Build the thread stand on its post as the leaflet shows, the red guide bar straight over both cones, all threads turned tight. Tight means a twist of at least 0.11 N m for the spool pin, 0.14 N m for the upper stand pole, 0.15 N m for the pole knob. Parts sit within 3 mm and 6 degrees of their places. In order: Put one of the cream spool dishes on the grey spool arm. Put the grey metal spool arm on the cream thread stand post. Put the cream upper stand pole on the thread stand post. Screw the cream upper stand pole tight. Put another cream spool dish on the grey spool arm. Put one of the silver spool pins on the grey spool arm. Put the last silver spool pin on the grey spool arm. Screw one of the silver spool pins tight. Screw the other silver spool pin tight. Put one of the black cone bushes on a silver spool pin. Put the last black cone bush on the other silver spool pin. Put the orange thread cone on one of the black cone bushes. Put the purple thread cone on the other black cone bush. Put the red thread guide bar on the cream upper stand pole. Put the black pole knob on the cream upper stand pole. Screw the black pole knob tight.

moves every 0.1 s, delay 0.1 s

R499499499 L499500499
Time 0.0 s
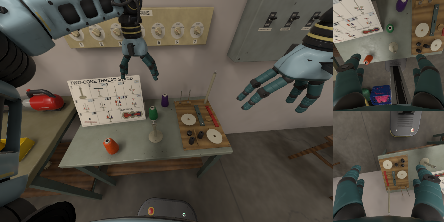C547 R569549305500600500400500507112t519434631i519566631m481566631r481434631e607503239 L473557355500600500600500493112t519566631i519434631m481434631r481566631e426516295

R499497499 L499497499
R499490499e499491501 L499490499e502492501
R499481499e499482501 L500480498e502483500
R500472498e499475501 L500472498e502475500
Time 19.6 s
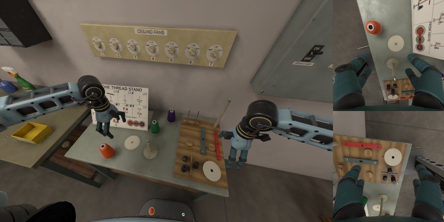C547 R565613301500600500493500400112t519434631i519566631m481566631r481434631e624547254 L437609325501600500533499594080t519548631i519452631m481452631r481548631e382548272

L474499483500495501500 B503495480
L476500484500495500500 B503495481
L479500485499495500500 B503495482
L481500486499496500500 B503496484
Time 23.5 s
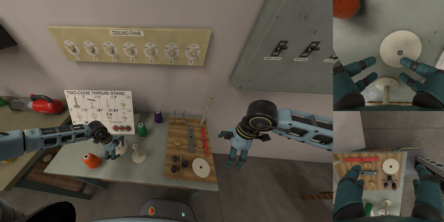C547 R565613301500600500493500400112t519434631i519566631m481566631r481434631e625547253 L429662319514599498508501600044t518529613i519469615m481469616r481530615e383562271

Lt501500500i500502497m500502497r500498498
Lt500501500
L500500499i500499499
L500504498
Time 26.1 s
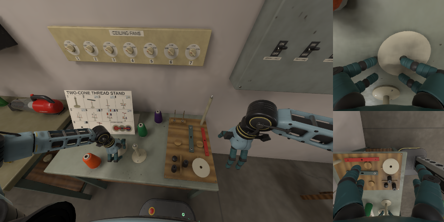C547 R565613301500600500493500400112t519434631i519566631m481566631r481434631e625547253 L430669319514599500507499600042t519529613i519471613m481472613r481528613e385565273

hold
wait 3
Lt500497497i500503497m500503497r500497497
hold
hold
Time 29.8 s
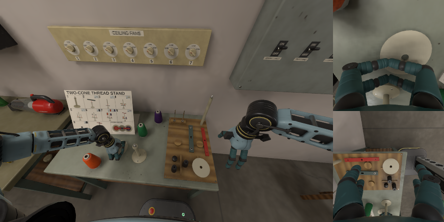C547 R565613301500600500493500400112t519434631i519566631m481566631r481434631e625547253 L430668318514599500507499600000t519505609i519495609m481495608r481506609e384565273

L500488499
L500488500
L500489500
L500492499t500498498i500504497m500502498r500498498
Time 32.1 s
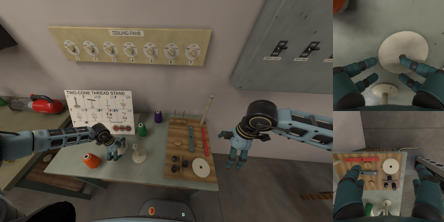C547 R565613301500600500493500400112t519434631i519566631m481566631r481434631e625547253 L429668319514599499507500600041t519528613i519471613m481472613r481529613e384565273

hold
L500500499500500500500
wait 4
L500500499
L500501499
hold
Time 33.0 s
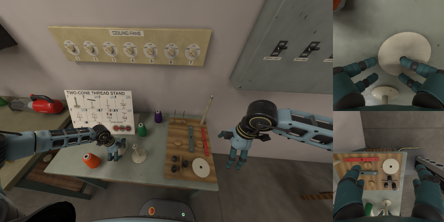C547 R565613301500600500493500400112t519434631i519566631m481566631r481434631e625547253 L429669319514599499507500600042t519529613i519471613m481472613r481529613e385565274

hold
L501500499
hold
L501501499
hold
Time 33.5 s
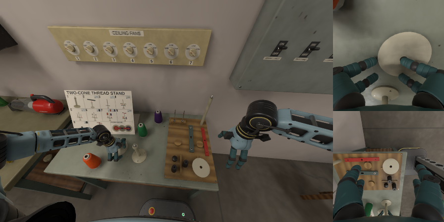C547 R565613301500600500493500400112t519434631i519566631m481566631r481434631e625547253 L430669319514599499507500600042t519529613i519471613m481472613r481529613e385566274

hold
hold
hold
L500500499
hold
L500501500
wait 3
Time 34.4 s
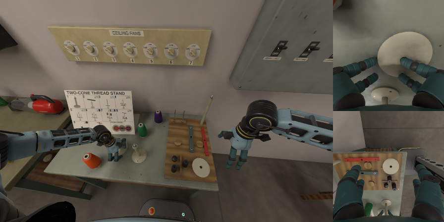C547 R565613301500600500493500400112t519434631i519566631m481566631r481434631e625547253 L430670320514599499507500600041t519528613i519471613m481472613r481529613e385566274

L500501499
hold
hold
Lt500497497i500503497m500503497r500497497
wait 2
Lt500496498i500503498m500503498r500497498
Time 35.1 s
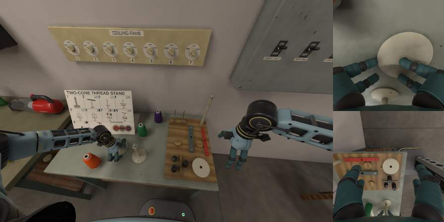C547 R565613301500600500493500400112t519434631i519566631m481566631r481434631e625547253 L430670319514599499507500600035t519526610i519474610m481474610r481526610e385566274

Lt500496499i500504499m500504499r500496499
Lt500495499i500504499m500504499r500496499
Lt500495500i500505500m500505500r500495500
L500500499t500500501i500501500m500505500r500495500
Lt500501500m500505500r500495500
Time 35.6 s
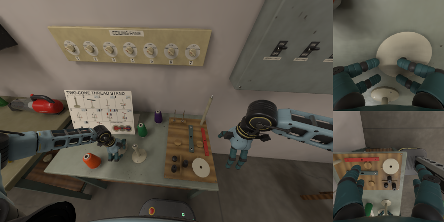C547 R565613301500600500493500400112t519434631i519566631m481566631r481434631e625547253 L430670320514599499507500600030t519522609i519476610m481478609r481522609e385566274

L500501499i500501499m500505500r500495500
Lt500500499m500505500r500495500
Lm500505500r500495500
L500501499m500505500r500495500
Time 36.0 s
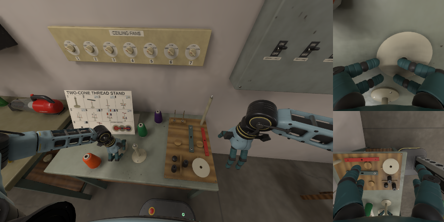C547 R565613301500600500493500400112t519434631i519566631m481566631r481434631e625547253 L430670320514599499507500600030t519523609i519477609m481484609r481516609e385566275

Lm500505500r500495500
Lm500505500r500495500
Lm500505500r500495500
Lm500505500r500495500
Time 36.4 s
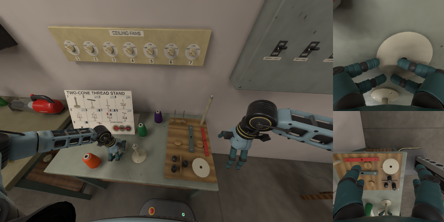C547 R565613301500600500493500400112t519434631i519566631m481566631r481434631e625547253 L429671320514599499507500600030t519523609i519477609m481489609r481511609e385566275

Lm500505500r500495500
Lt500498499i500502499m500501498r500499498
Lt500496498i500506497m500503496r500497496
Lt500494497i500509496m500506494r500494494
L500501499
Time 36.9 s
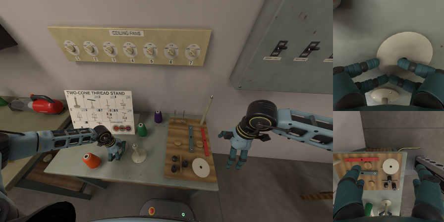C547 R565613301500600500493500400112t519434631i519566631m481566631r481434631e625547253 L429671320514599499507500600030t519523609i519477609m481494607r481506607e385566275

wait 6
L500496499
L500493499
L500490500
L501488499
L501487499
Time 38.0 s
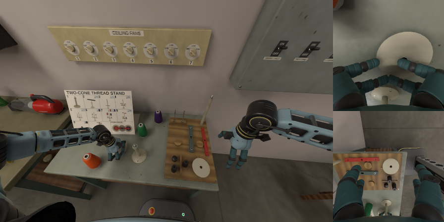C547 R565613301500600500493500400112t519434631i519566631m481566631r481434631e625547253 L430669319514599499507500600030t519523609i519477609m481494607r481506607e385566274

L500487499
L500488500
L500489500
L500492500
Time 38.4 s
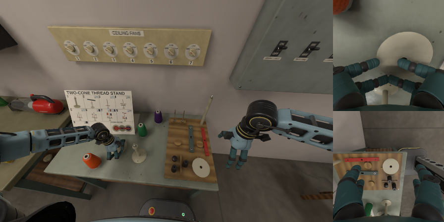C547 R565613301500600500493500400112t519434631i519566631m481566631r481434631e625547253 L430665319514599499507500600030t519523609i519477609m481494607r481506607e384564272

hold
L500498499
hold
hold
L502495501t500493496i500511494m500506496r500494496
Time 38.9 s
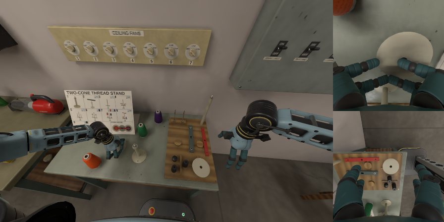C547 R565613301500600500493500400112t519434631i519566631m481566631r481434631e625547253 L430663320514599499507500600030t519523609i519477609m481494607r481506607e383563272

L504490502
L506486504
L507485504r500494495
L509481506
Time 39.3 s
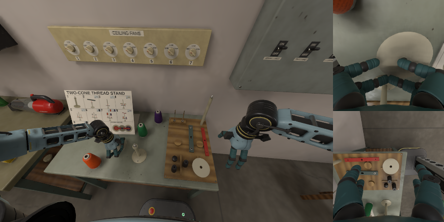C547 R565613301500600500493500400112t519434631i519566631m481566631r481434631e625547253 L431660320514599499507500600030t519523609i519477609m481494607r481506607e383563272

L512476508
L513472509
L514470509
L514470510
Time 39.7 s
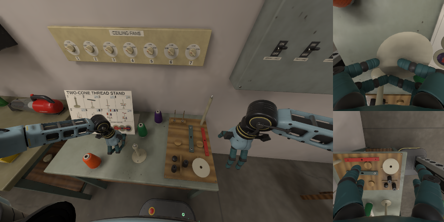C547 R565613301500600500493500400112t519434631i519566631m481566631r481434631e625547253 L434653323514599499507500600030t519523609i519477609m481494607r481506607e383561272

L514470510
L514470510
L514471509
L514473508499500500500
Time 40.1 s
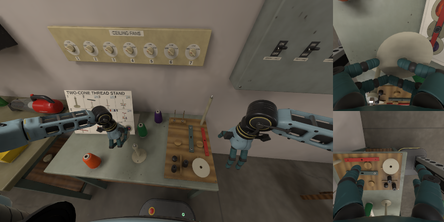C547 R565613301500600500493500400112t519434631i519566631m481566631r481434631e625547253 L439643327514599499507500600030t519523609i519477609m481494607r481506607e384559274

L515475508e507490512
L516477508e508490513
L517478508e509493513
L519483506
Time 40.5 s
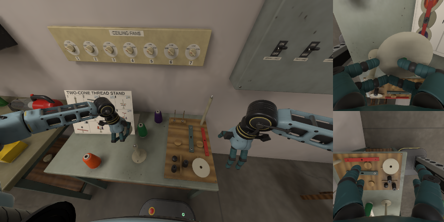C547 R565613301500600500493500400112t519434631i519566631m481566631r481434631e625547253 L444634330514599498507501600030t519523609i519477609m481494607r481506607e386556278

L520489504
L522494502
L523496501
L525500500
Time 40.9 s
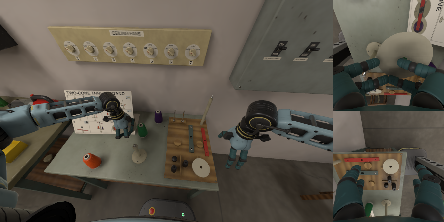C547 R565613300500600500493500400112t519434631i519566631m481566631r481434631e625547253 L451630332514599498507501600030t519523609i519477609m481494607r481506607e389555282

L527505499i500512493
L528509498500500500500
L528511497
L529512496
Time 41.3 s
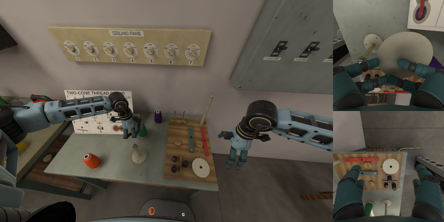C547 R565613300500600500493500400112t519434631i519566631m481566631r481434631e625547253 L460631332514599498507501600030t519523609i519477609m481494607r481506607e394557287

L530513496
L530514496500500500500
L530514496e524504517
L530514496e523505515
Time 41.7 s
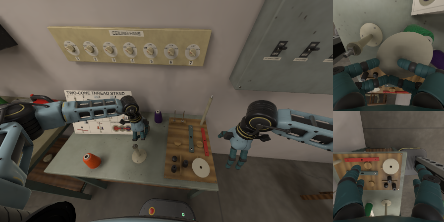C547 R565613300500600500493500400112t519434631i519566631m481566631r481434631e625547253 L470636331513599497507502600030t519523609i519477609m481494607r481506607e401559293

L530514496
L530514496
L530514496
L530514496
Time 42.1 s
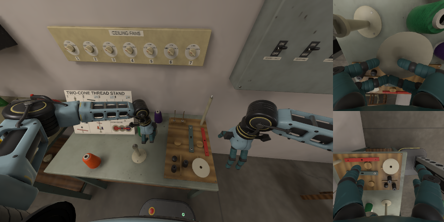C547 R565613300500600500493500400112t519434631i519566631m481566631r481434631e625547253 L480641330513599497507502600030t519523609i519477609m481494607r481506607e409561298

L530514496
L529515496500500500500
L529514496
L530514496
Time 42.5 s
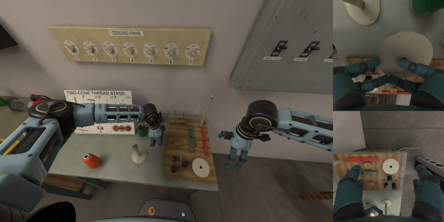C547 R565613300500600500493500400112t519434631i519566631m481566631r481434631e625547253 L491646330513599497507502600030t519523609i519477609m481494607r481506607e418565302

L530514496
L530514496
L529514496
L529514496
